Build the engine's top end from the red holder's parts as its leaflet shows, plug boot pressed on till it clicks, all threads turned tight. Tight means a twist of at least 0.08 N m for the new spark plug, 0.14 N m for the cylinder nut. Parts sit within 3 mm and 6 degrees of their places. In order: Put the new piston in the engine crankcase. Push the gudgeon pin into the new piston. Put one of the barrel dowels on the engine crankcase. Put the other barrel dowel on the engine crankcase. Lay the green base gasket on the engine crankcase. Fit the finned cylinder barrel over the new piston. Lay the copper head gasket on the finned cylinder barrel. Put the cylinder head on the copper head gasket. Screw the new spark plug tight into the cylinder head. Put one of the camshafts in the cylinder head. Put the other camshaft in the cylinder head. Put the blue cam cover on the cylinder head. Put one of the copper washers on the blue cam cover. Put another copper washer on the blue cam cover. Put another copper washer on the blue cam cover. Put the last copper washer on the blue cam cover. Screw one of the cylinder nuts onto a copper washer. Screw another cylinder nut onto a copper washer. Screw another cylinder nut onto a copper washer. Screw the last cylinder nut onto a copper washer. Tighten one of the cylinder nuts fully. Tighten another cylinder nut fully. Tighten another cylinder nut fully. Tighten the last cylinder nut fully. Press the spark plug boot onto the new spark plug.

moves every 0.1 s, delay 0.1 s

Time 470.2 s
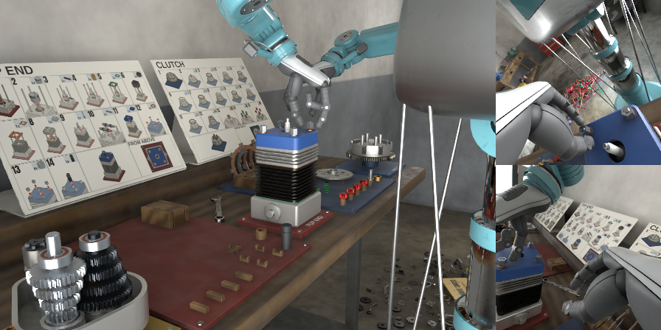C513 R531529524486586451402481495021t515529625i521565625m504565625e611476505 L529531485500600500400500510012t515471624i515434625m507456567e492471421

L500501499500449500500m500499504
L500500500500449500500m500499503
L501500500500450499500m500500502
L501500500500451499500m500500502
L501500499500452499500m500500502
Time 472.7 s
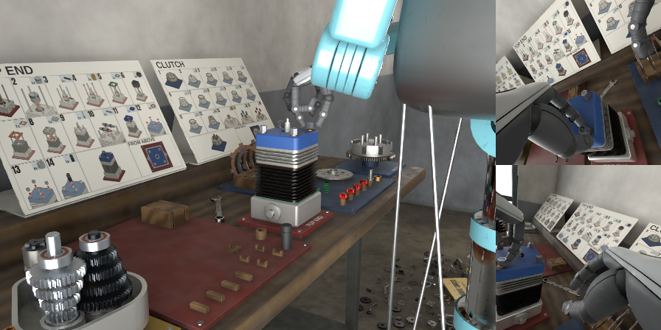C513 R531529524486586451402481495021t515529625i521565625m504565625e611476505 L530531485500600501600500490006t515468624i515438625m506456574e533500415

L500500500499504500500t500497501i500500499
L500500500500509500500t500497501i500499500
L500500500500517500500t500496500i500499500
L500500500500526500500t500499499
L499500500500538500500t501494498i501506498m500500499
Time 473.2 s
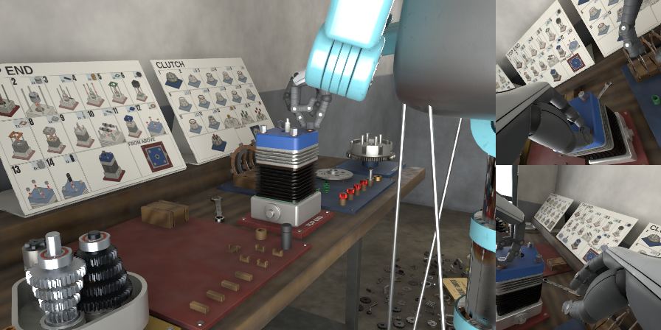C513 R531529524486586451402481495021t515529625i521565625m504565625e611476505 L530531485500600500596500472003t515465625i515438626m506456574e527500410

L499500500500548500500t501488496i502512496m500500497
L499500499500552500500t501484494i503515494e451488471
L499500499501553500500i502514495m500500497
L499500500501554499500m500500497
L500499500500554499500m500500497
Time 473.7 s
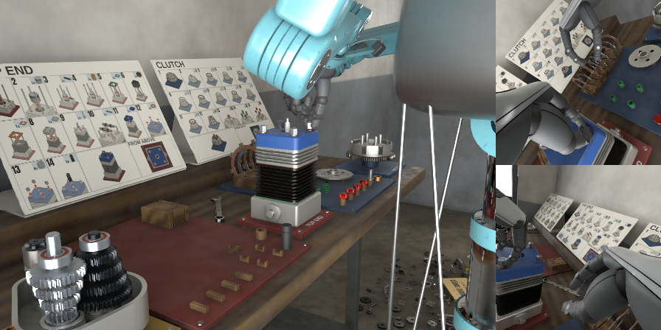C513 R531529524486586451402481495021t515529625i521565625m504565625e611476505 L530532485500600500537500407000t516463624i516440625m506456571e503493397

L499499500500553500500m500500497
L499500500500553499500t501486495m500500497
L499499500500552499500
L500499501500552499500m500500497e477464527
L499500501500551499500e484464535
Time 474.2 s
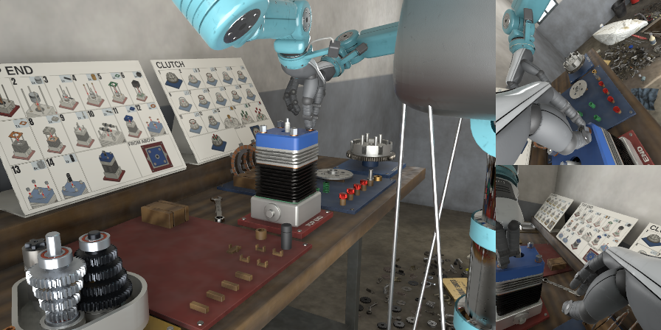C513 R531529524486586451402482495021t515529625i521565625m504565625e611476505 L529532485499600500443500418000t514463624i516440625m507456567e486475402

L499499501500550499500
L499499501500552500500t503486495m500499497
L500499501500553500500
L500499501500554500500
L501500501500554500500
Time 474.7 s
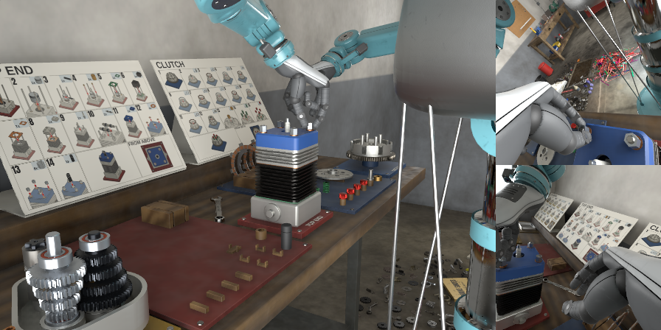C513 R531529524486586451402482495021t515529625i521565625m504565625e611476505 L529532485500600500400500499001t515463624i516440625m507455563e492468424

L501500501500554500500
L501499501500553501500e534486542
L501500500500553501500
L501500500500552501500
L501499500500536501500
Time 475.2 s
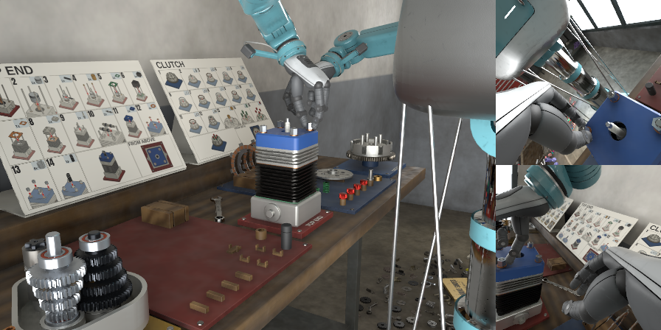C513 R531529524486586451402482495021t515529625i521565625m504565625e611476505 L529532486501600500445501583001t516463624i516440625m507455562e509462444

L501499500500515501500
hold
hold
L501500500501498500500t501488496i502512496
L500500500501495500500t500495499i501505499
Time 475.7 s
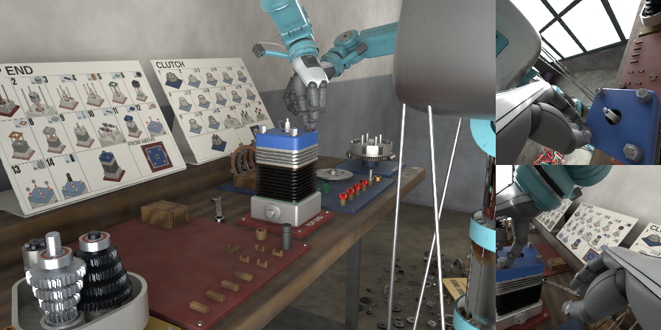C513 R531529524486586451402482495021t515529625i521565625m504565625e611476505 L529532486500600500464500593001t516463624i516440625m507455562e511462446

L500499500500489500500t500501500i500499500
L500500500500480500500t500501500i500499500
L500500499500465500500t500502500i499498500e477504483
L499500499500453500500i500498500
L499500499500447499500t501503500i500496500
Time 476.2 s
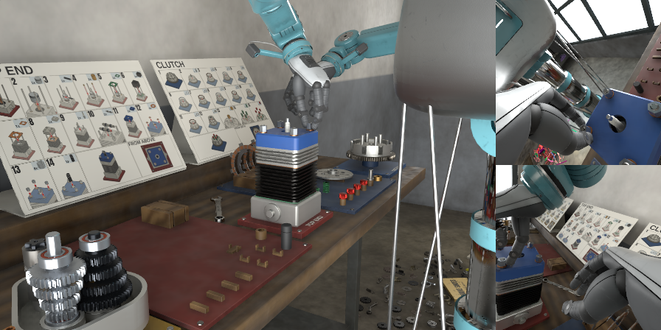C513 R531529524486586451402481495021t515529625i521565625m504565625e611476505 L529531486500600500430499571005t515466624i515438625m507455562e502464438

L499501499500445499500t501503500e464512456
L500500499500444500500i500499500
L500500499500445499500t500503500m500501504
L500500500501447499500t499503500i499500500m500501506
L500500500500448500500m500501505
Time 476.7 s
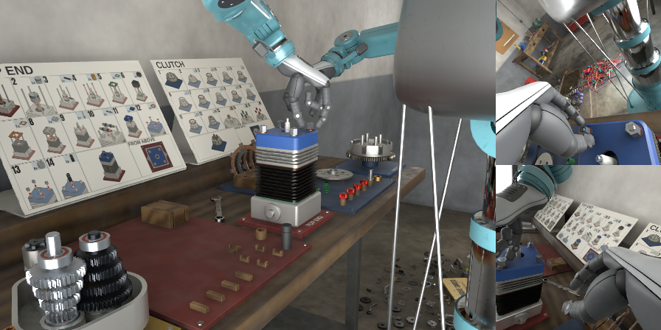C513 R531529524486586451402481495021t515529625i521565625m504565625e611476505 L529532485499600500402499478010t516470624i516436625m507455564e486469414

L501500499500450499500m500502505e493511462
L502500499501451499500i500499500m500502504e506526462
L501500499501450500500m500501504e515532468
L500500500500449500500
L500500501500448500500m499500502
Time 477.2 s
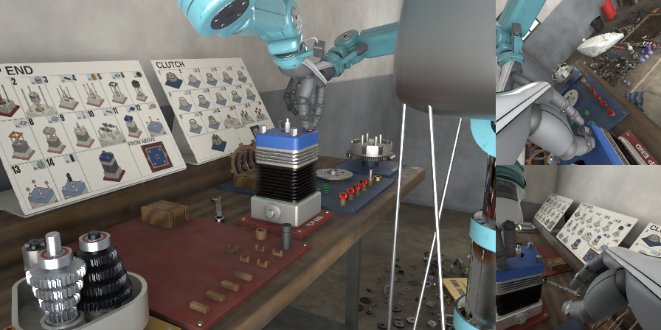C513 R531529524486586451402481495021t515529625i521565625m504565625e611476505 L529532485500600500459499409011t515472624i515434625m507458571e490481397

L500500501501447500500m499499502
L501500501501445500500
L501500500500444500500
L501501500499444500500m500499501
L500501500499444500500
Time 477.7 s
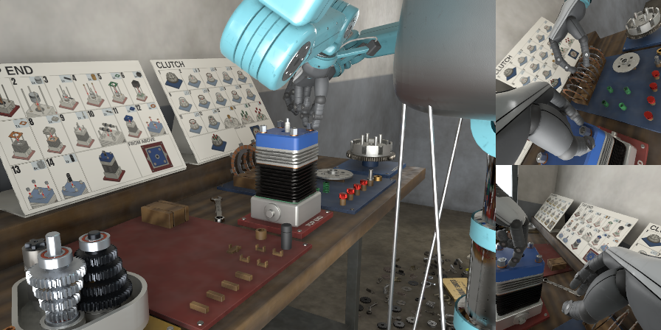C513 R531529524486586451402482495021t515529625i521565625m504565625e611476505 L529531485501600501555500416011t515472624i515434625m506457573e513498401

L501501500499445501500e550510534
L502501500498445501500
L502500500498455500500
L503500499498477500500
L501501499499493501500
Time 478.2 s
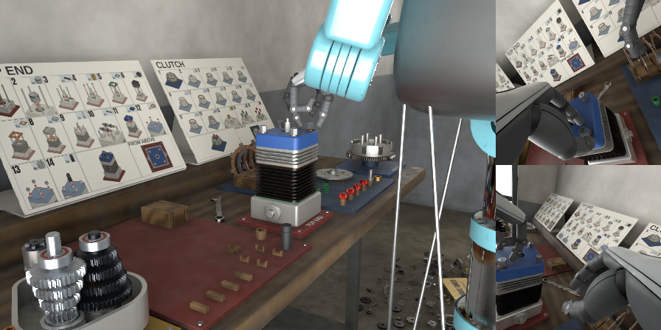C513 R531529524486586451402481495021t515529625i521565625m504565625e611476505 L530531486501600501600499492012t515472624i515434625m506456574e534500415

hold
hold
Lt500495500i500504500
hold
Li500504500
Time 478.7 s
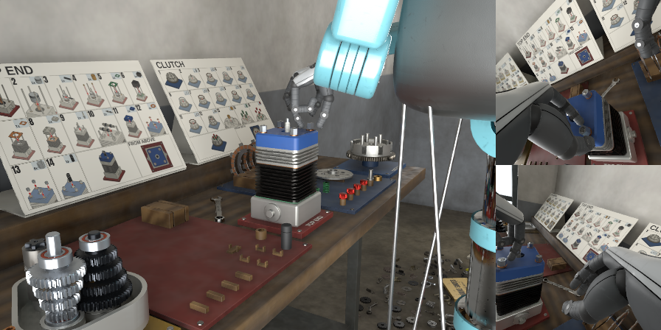C513 R531529524486586451402481495021t515529625i521565625m504565625e611476505 L530532485500600500600500494009t515470624i515435625m506456574e534500415

Lt500496500i501505500
Lt500496500
Li500505500
Lt500499499i500502499
Lt500494498i501508498m500500499
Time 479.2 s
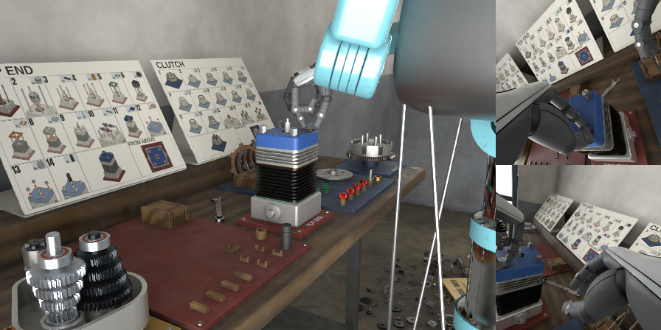C513 R531529524486586451402481495021t515529625i521565625m504565625e611476505 L530532485500600500600500494003t515465624i516440626m506456574e534500415

L500500500t501488495i502513495m500500497
Lt501485495i502515495
Lt501485495m500500497
Lm500500497
Lm500500497
Li503515494m500500497
L500500500500502500500
L500499500500506500500m500500497
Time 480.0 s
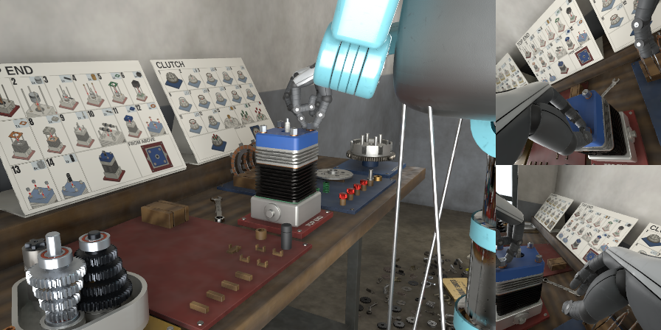C513 R531529524486586451402481495021t515529625i521565625m504565625e611476505 L529532485500600500600500494000t516464624i516441625m506456568e534500415

L500499500500512500500
L500500500500520500500
L500500500500530500500m500500497
L500499500500542500500e461497474
L500500500500550499500
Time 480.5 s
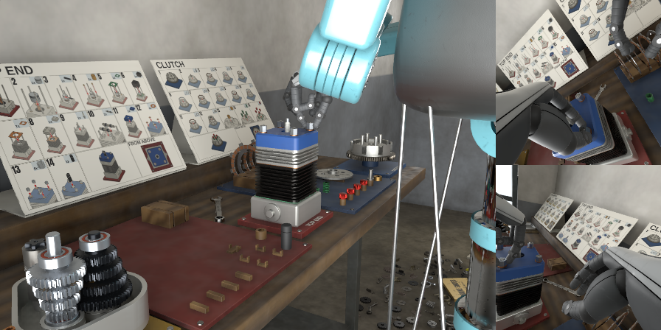C513 R531529524486586451402481495021t515529625i521565625m504565625e611476505 L529532485500600500590500457000t515464624i517442625m506456565e522500407

L500500500500553499500
L500499500500554500500e449479476
L500500500500553500500
L500500500500553499500
L500500499500553499500
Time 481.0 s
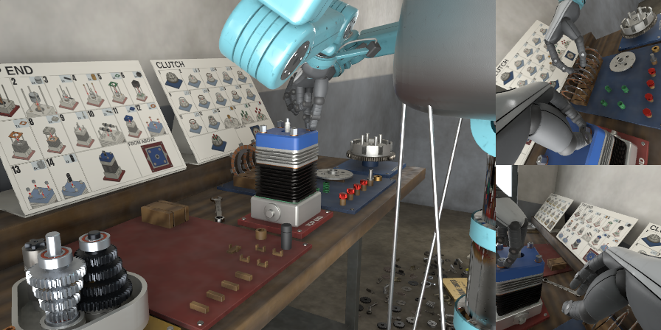C513 R531529524486586451402481495021t515529625i521565625m504565625e611476505 L529532485499600500513500401000t515464624i517442625m506456563e497488396

L500500499500552499500
L499500500500550499500t504486496m500499499
L499500500500549499500
L499500500500550500500
L499500500499551500500
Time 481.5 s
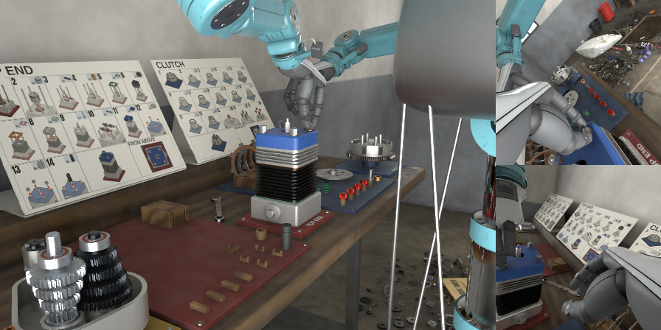C513 R531529524486586451402481495021t515529625i521565625m504565625e611476505 L529532485500600501427500431001t516463624i517441625m506455563e486474406

L500500500499552500500
L500500500500553500500
L500500500500554500500
L500500500500554500500
L500500500500554500500e530484546
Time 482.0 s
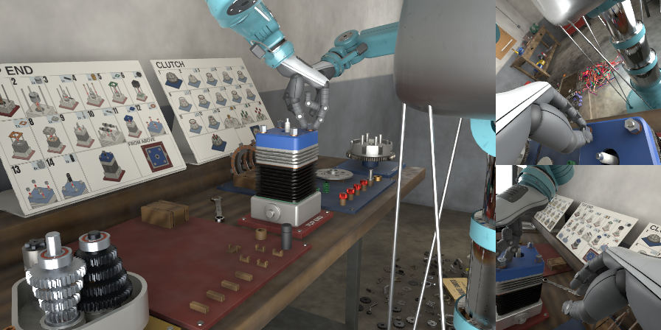C513 R531529524486586451402482495021t515529625i521565625m504565625e611476505 L529532486500600500402500522001t516463624i517441625m506455562e496469429

L500500500500553501500
L500500500500553501500
L500500500500548501500
L500499500500529501500
L499500500500510500500
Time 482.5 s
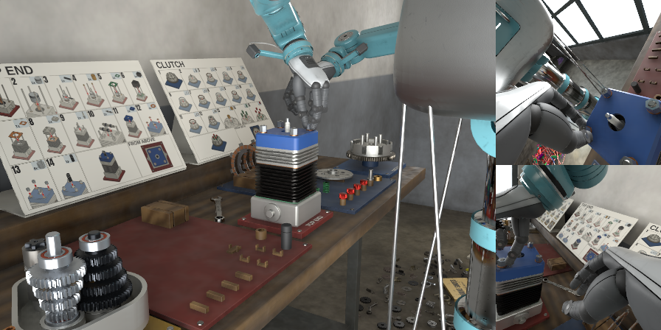C513 R531529524486586451402481495021t515529625i521565625m504565625e611476505 L529532486500600500459500591001t516464624i517441625m506455562e511463445

L499500500
hold
Lt501490497i501511497
L499500500500498500500t500497499i500503499
L499500500500495500500t500501500i500499500
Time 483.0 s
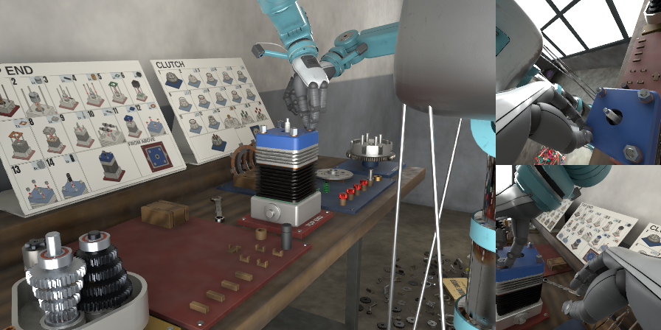C513 R531529524486586451402481495021t515529625i521565625m504565625e611476505 L529532486500600500462500592001t516464624i516441625m506455562e511463445

L500500499500488500500t500502500i500499500
L500500499500479500500i500499500e486501491
L500500500500464500500t501502500i500498500
L500500500500452500500t501506500i500495500m500500502
L500500499500446499500t500506500i499495500m500501505
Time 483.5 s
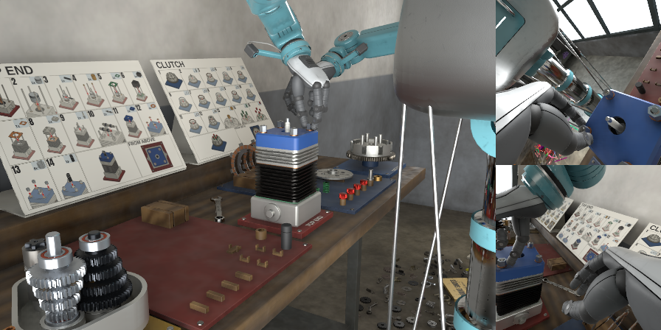C513 R531529524486586451402481495021t515529625i521565625m504565625e611476505 L529532486500600500427500568006t516467624i516438626m506455562e502466437

L500500499500445499500m500503506e466512455
L500500499500445500500i499499500m500500505
L500500500501446500500m500500502
L500500500501447499500m500500502
L500500499501448499500m500500502
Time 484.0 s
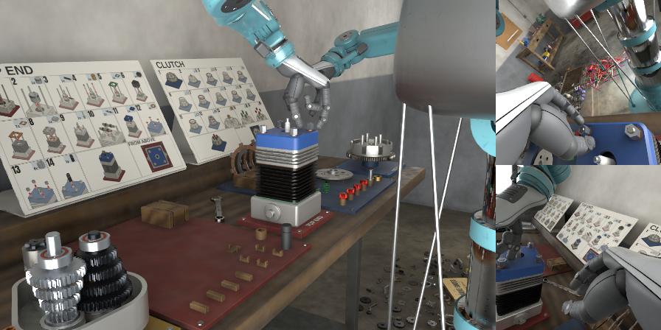C513 R531529524486586451402481495021t515529625i521565625m504565625e611476505 L529532485499600500403499474012t516472624i515433626m506456569e487471413

L502500499501449499500m500500502e496516461
L502500499500450499500m500500502e506523466
L501500500500449499500m500500502
L500500501500448500500m500500502
L501500501500447500500m500500502
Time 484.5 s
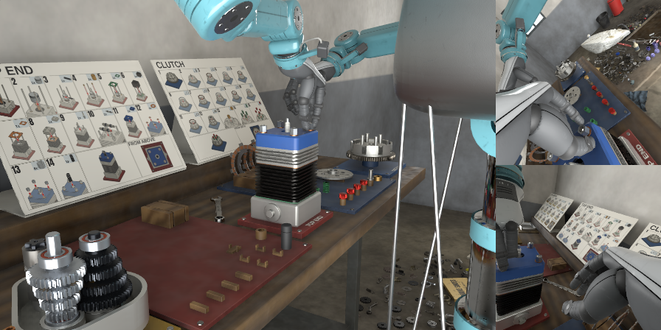C513 R531529524486586451402481495021t515529625i521565625m504565625e611476505 L529532485500600500465500406012t516472624i515434626m506457572e491482397

L500500501501446500500m500500502
L500500501500445500500
L500500501500444500500
L501500500499444501500
L501501500499445501500
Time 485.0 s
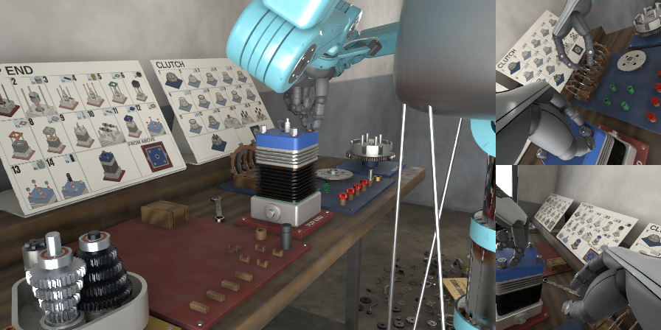C513 R531529524486586451402482495021t515529625i521565625m504565625e611476505 L529531485501600501560500420012t516472624i515434626m507457574e515498402

L501501500499445501500e550507534
L501501500498446500500
L502500500499462500500
L503500500499483501500
hold
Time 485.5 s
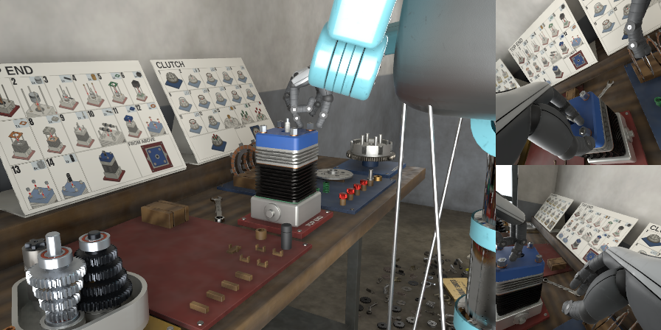C513 R531529524486586451402481495021t515529625i521565625m504565625e611476505 L529532486501600501600499493012t516472624i515434626m507457574e534500415

hold
L500501500t500499500i500502500
Lt499495500i500506500
hold
Lt500495500i501506500
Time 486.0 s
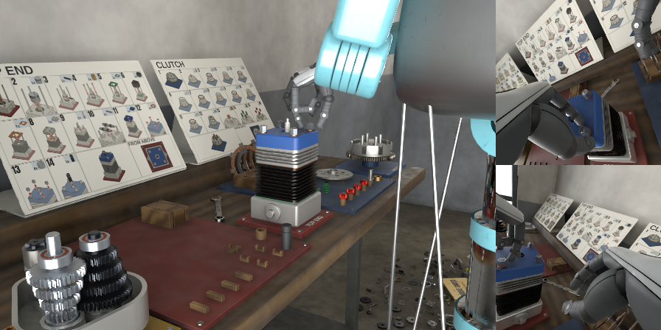C513 R531529524486586451402481495021t515529625i521565625m504565625e611476505 L530532485500600501600500494008t515470624i515437626m507457574e534499415

Lt500495500i501506500
Lt500496500i501506500
Lt500495500i500501499
Lt501496498i501507497
Lt501490496i502512495m500500497
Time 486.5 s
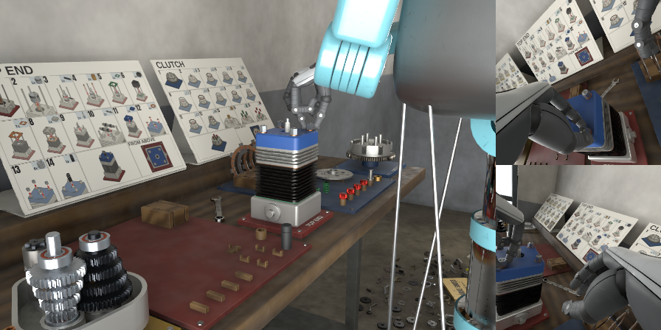C513 R531529524486586451402481495021t515529625i521565625m504565625e611476505 L529532485500600501600500494002t515465625i516441626m507457574e534499415

Lt502485494i503518493
Li503517494m500500497
Lm500500497
Lt501486495m500500497
Lm500500497
hold
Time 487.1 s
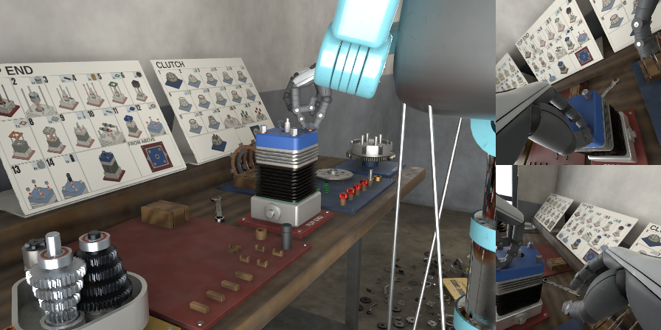C513 R531529524486586451402481495021t515529625i521565625m504565625e611476505 L529532485500600500600500494000t515464624i517442626m507457569e534499415

L501499500500503500500m500500497
L501499500500507500500
L500500500500514500500
L500500500500523500500m500500497
L500499500500534500500e468500479
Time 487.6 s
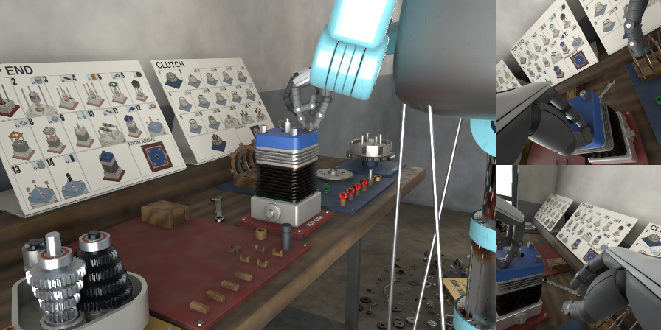C513 R531529524486586451402481495021t515529625i521565625m504565625e611476505 L529532485500600500598500478000t515464624i517442626m507456565e530500411

L500500500500545499500
L500500500500551499500t503486495m500499499
L500499500500553500500e450484474
L500500500500553500500
L500500499500552499500
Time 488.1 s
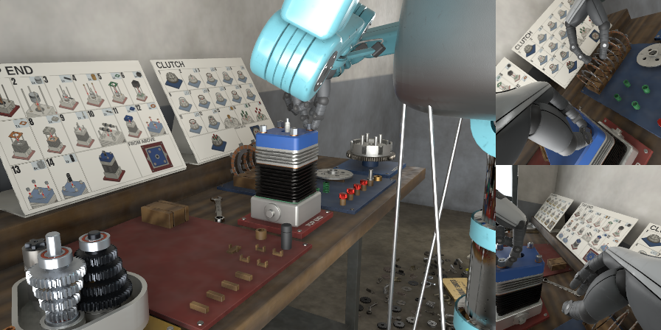C513 R531529524486586451402481495021t515529625i521565625m504565625e611476505 L529532485499600500546500411001t516465624i517442626m507456563e505494398

L501500499500552499500
L501500499500553499500
L500500499500552499500
L500500500500549499500
L499500500500548500500e485472526
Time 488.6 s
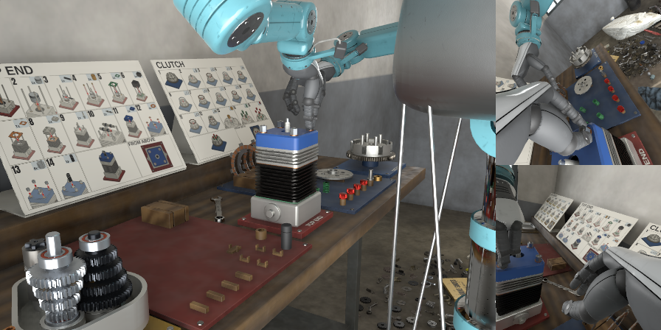C513 R531529524486586451402482495021t515529625i521565625m504565625e611476505 L529532485500600501452500412001t515464624i517442626m507455563e487478400

L499500500499548500500
L499500500499549500500
L499500500499551500500
L500500500500553500500
L500500500500553500500
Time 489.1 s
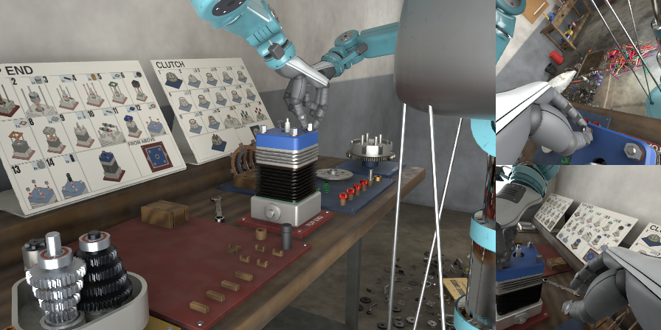C513 R531529524486586451402481495021t515529625i521565625m504565625e611476505 L529532486500600500401500484001t516464624i517442626m507455563e490471420

L500500500500553501500
L500500500500553501500e530483546
L499500500500553501500
L499500500500553501500
L500500500500553501500
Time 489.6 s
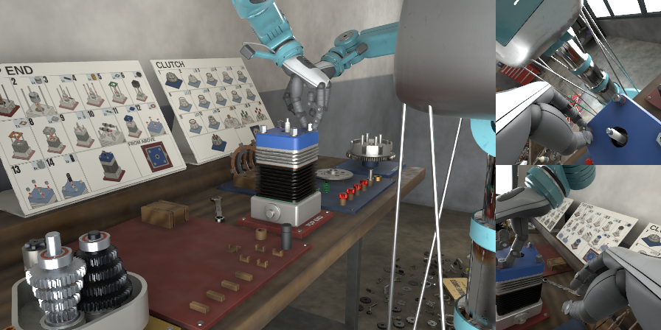C513 R531529524486586451402481495021t515529625i521565625m504565625e611476505 L529532485501600500432500574001t516464624i517442626m507455563e507464442

L500500501500553501500
L499500501500545501500e517491513
L499500501500525500500
hold
L499500501501500500500
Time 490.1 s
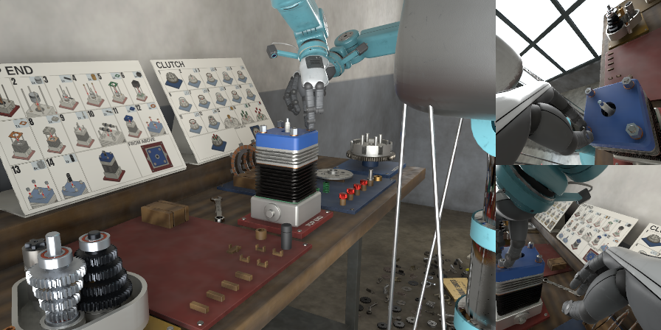C513 R531529524486586451402481495021t515529625i521565625m504565625e611476505 L530532485500600499497501600001t518464624i517442626m507455563e515461448

hold
hold
L500500500500500500500t499486496
hold
hold
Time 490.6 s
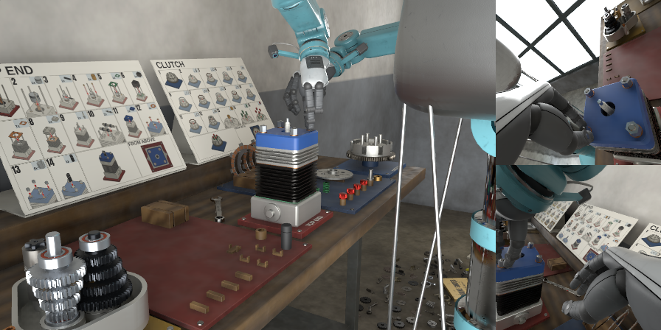C513 R531529524486586451402481495021t515529625i521565625m504565625e611476505 L530532485500600499498501600001t517465624i517442626m507455563e515461448

hold
L500500500500500500500
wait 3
L499500500501498500500t499489496i502514495
L499500501501494500500t499496499i500505499
L499500501500488500500t500501500i500499500
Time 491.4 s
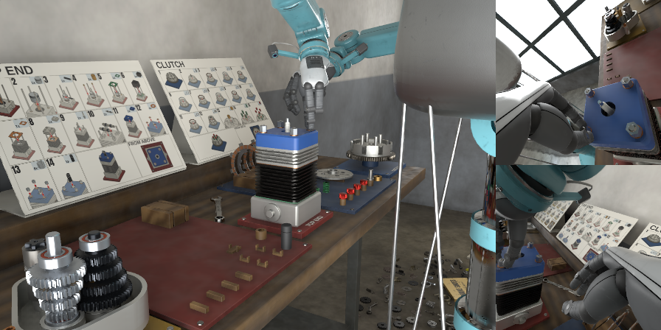C513 R531529524486586451402481495021t515529625i521565625m504565625e611476505 L529532485500600500494500600001t517465624i517441626m507455563e514461448

L499500501500480500500i500499500
L499500500501466500500t500502500i500499500
L500500500501454499500t501503500i500499500
L500501499500449499500t500505500i499496499m500500501e470509476
L500501500500448499500t499505500i499494499m500500504
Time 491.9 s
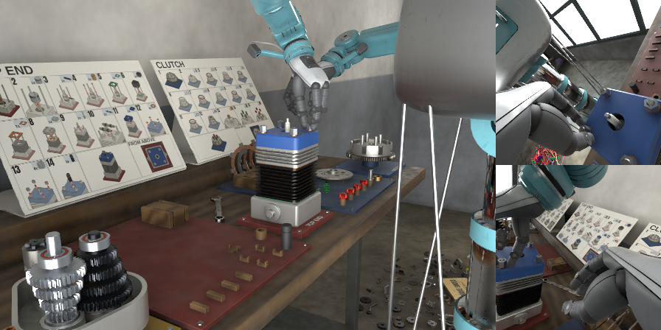C513 R531529524486586451402481495021t515529625i521565625m504565625e611476505 L529532485500600501433499574007t517468625i516439626m507455563e505464440

L500500500500448499500i499493499m500501504
L500500499500448499500i499497500m500501508
L500500499500447500500t499501500m500500505e470510455
L500500499500447500500i500501500m500499504
L500500499500448499500m499500502
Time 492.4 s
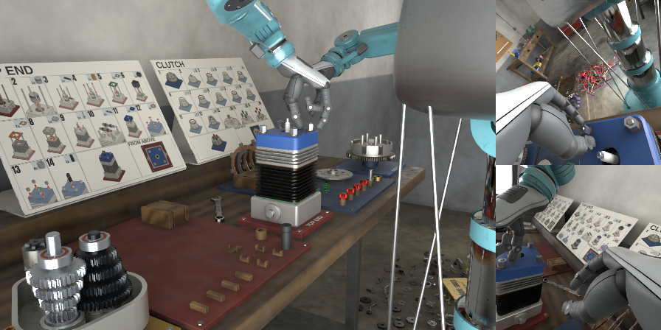C513 R531529524486586451402481495021t515529625i521565625m504565625e611476505 L529532485499600500401499486013t516472625i515433625m507456571e489470418

L500500499500448499500i500501500m499500502
L502500499500449499500m500500502e494513462
L503498499501452499500m500500502e509528464
L501489500501468499500m500500502e512525476
L499480500i500501500e505508491
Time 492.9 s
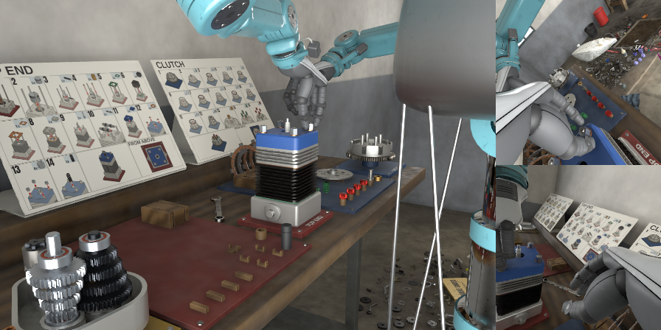C513 R531529524486586451402481495021t515529625i521565625m504565625e611476505 L530530485500600501445501417012t515472625i515433625m506457574e488479399

L499484500
hold
L500499500
hold
hold
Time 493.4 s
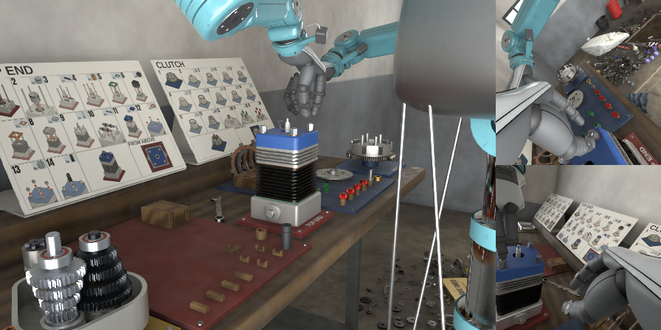C513 R531529524486586451402481495021t515529625i521565625m504565625e611476505 L529526485500600500446501416012t515472625i515434625m506456574e488478399

hold
Lt500501500i500499500
Lt499508502i499490502
Lt499522502i499475502
Lt500533500i500466499
Lt501532497i501471496
hold
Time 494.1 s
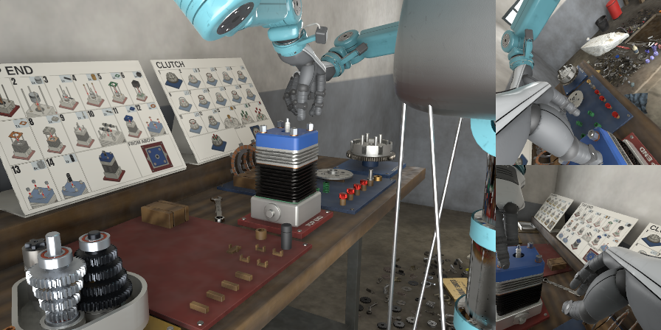C513 R531529524486586451402481495021t515529625i521565625m504565625e611476505 L529526485500600500446501416059t515502626i515401626m506456574e488478399

Lt500510497
hold
hold
hold
hold
L499500498500501500500t500491502i500505501
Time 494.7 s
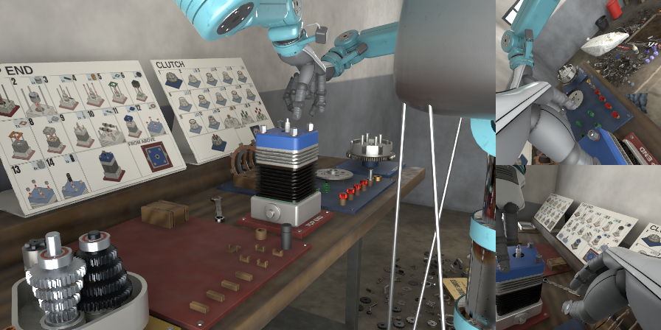C513 R531529524486586451402481495021t515529625i521565625m504565625e611476505 L529526485500600500446501416071t515512623i515396624m506456574e488478399

L497501497500502500500t500485502i500510501
L496501495500503500500t500484500i500512501
L496501494500503500500t500488495
L496501494500504500500t500490488i500508491
L496502494500504500500t501489483i500510486
